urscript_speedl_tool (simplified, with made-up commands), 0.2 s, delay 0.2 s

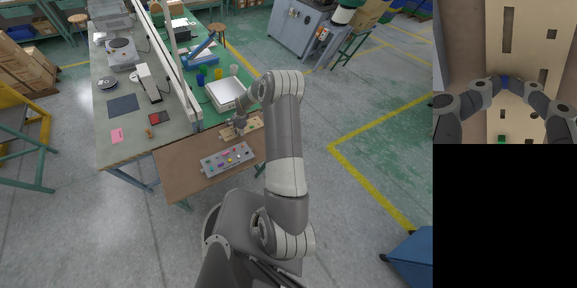R 147 848 590, 0 100 0, -43 0 90, 4, tips 0 -15 176, 30 119 162, 0 12 178, -30 119 161. Base. Head 20 60. Camera 884, 0 87 50, 100 0 0

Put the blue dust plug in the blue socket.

speedl(in_tool([0.004, -0.003, -0.053, 0.00, 0.00, 0.00]), a=5)
rq_move(255)
set_thumb([0.000, 0.000, 0.000])
set_index([0.000, -0.022, 0.016])
set_middle([0.000, 0.000, 0.000])
set_ring([0.000, -0.024, 0.013])
set_base([0.000, 0.000, 0.00])
set_head([0.00, 0.00])
